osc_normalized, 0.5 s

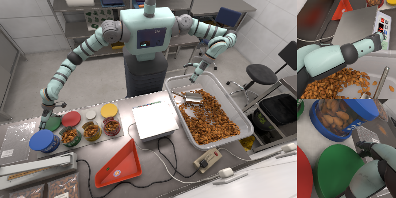R 338 -700 19, 1 0 -100, 71 -71 0, 81, tips 15 -16 101, 22 119 84, 3 111 100. L 386 169 266, -26 -2 -96, -71 68 18, 26, tips 85 -31 68, 19 -68 88, 4 -71 93. Base. Camera 836 -293 838, -52 23 -82, 30 95 7

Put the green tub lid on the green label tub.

[0.000, -0.002, 0.029, 0.000, 0.000, 0.000, -1.00, 0.000, 0.000, 0.000, 0.000, 0.000, 0.000, 0.000, 0.000, 0.000, 0.000, 0.000, 0.000, 0.000, 0.000, 0.000, 0.34, 0.000, 0.000, 0.000, 0.000, 0.000, 0.000, 0.000, 0.000, 0.000, 0.000, 0.000, 0.000]
